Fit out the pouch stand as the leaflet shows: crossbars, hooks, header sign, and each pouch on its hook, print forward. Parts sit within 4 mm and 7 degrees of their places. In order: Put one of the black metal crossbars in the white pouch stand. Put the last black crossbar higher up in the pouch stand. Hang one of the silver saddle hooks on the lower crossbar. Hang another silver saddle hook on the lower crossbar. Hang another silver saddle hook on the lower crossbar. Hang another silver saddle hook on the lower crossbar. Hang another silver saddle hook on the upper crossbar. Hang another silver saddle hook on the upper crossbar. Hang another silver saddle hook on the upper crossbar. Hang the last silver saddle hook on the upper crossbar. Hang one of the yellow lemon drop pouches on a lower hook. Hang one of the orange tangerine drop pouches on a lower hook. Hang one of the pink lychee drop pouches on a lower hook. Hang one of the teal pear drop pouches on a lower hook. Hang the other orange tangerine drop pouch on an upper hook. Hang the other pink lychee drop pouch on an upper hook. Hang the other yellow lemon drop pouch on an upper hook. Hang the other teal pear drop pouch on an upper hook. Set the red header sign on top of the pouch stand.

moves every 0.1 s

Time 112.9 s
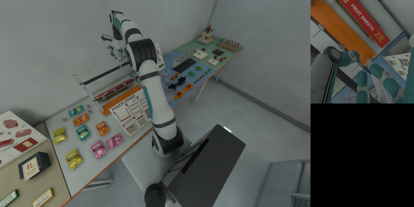C555 R431613437474596506584519551025t500480647i610465632m512516646r488517647l390464632e490553340

R487505499487534504500
R489506499490527503500
R492504499493519502500
R497501499497510501500
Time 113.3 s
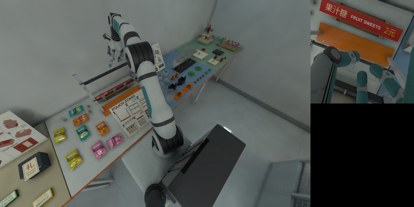C555 R426615437471596502595528510025t500480647i610465632m512516646r488517647l389464631e487557343

hold
R501499499500501500500
hold
hold
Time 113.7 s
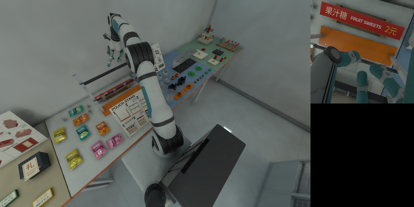C555 R425615437471596502596528507025t500480647i610465632m512516646r488517647l389464631e487557343

hold
hold
R502499499
R502499498
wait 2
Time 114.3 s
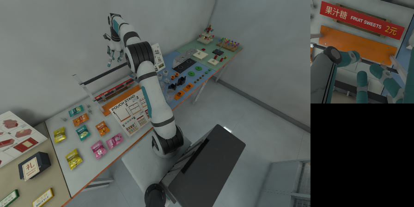C555 R425615437471596502596528507025t500480647i610465632m512516646r488517647l389464631e487556343

hold
B501503500
B503512500
B506525501
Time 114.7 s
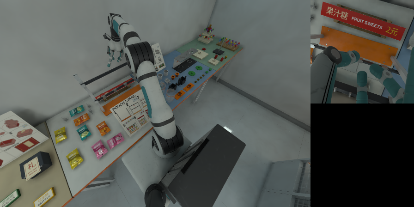C555 R425616436471596502596529507025t500480647i610465632m512516646r488517647l389464631e487557343

B509537501
B512547501
B514554501
B516559501
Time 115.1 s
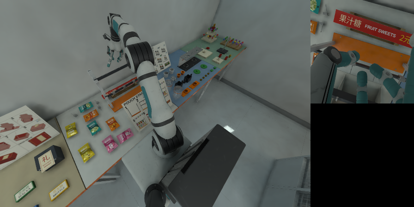C555 R425615436471596502596528507025t500480647i610465632m512516646r488517647l389464631e490557344

B516562502
B516562502
B515559501
B513554501
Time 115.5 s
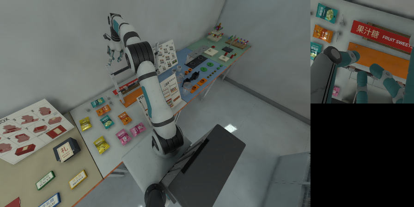C555 R426615437472596502596528507025t500480647i610465632m512516646r488517647l389464631e491556345

B511546501
B509536501
B507524501
B503512501
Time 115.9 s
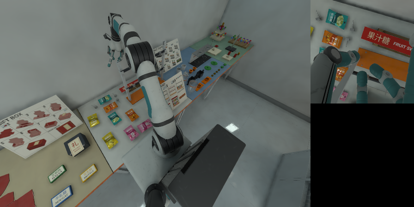C555 R426615437472596502596528507025t500480647i610465632m512516646r488517647l389464631e489556344

hold
hold
hold
hold
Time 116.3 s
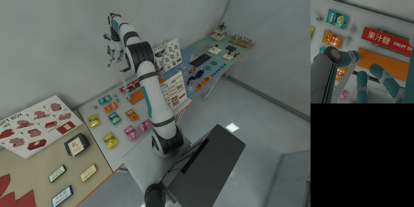C555 R425615437471596502596528507025t500480647i610465632m512516646r488517647l389464631e487556343

hold
hold
hold
R499505498497507499500
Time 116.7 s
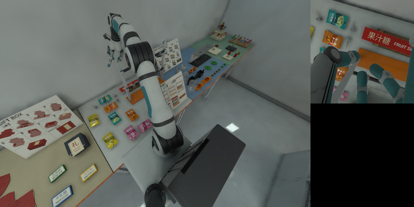C555 R425615437472596502596528506025t500480647i610465632m512516646r488517647l389464631e487556343

R495512496493515498500
R489525493489524495500
R485537491487530492500
R481548488489532489500
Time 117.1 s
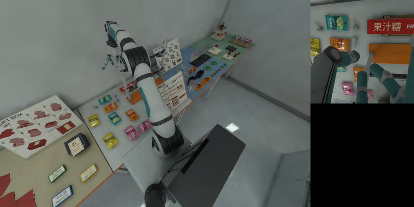C555 R420628434480598495592517466025t500480647i610465632m512516646r488517647l389464631e482563346

R478554487493532487500
R476557486497528486500
R476558486500522487500
R476559487503512489500
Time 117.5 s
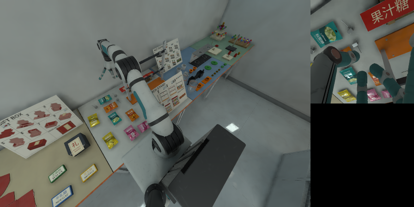C555 R410654428498600496575499434025t500480647i610465632m512516646r488517647l389464631e472574348

R477559487505503491500
R478559487504497495500
R479559488502495498500
R480560489500494501500
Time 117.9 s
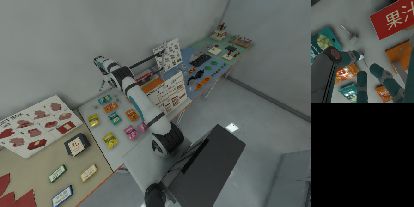C555 R402676424505600500576496435025t500480647i610465632m512516646r488517647l389464631e462587348

R481558489500494504500
R485547491500495505500
R489533494500495504500
R495516497
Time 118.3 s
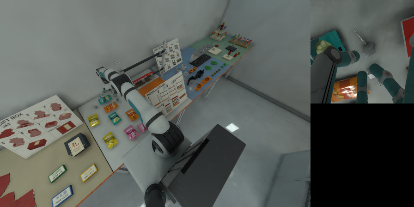C555 R394699420501600500582499443025t500480647i610465632m512516646r488517647l389464631e458599349

R499504499
hold
R502499500
hold
R505502501500501500500
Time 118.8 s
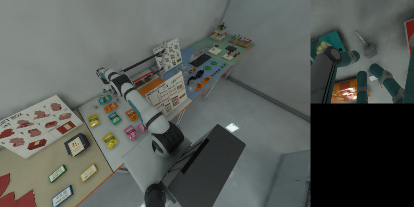C555 R394699420500600500582500443025t500480647i610465632m512516646r488517647l389464631e458600349

R509506503500503500500
R512511504500503501500
R511514503501503501500
R507514501
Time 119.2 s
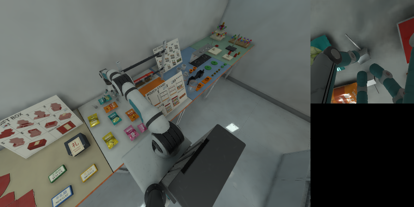C555 R398704422499600500579501439025t500480647i610465632m512516646r488517647l389464631e459600350

R503512500
R501509500500500500500
R501506499t500503499i503499497m499499500r502498499l498499498
R501503499t500506499m497497500r504495499
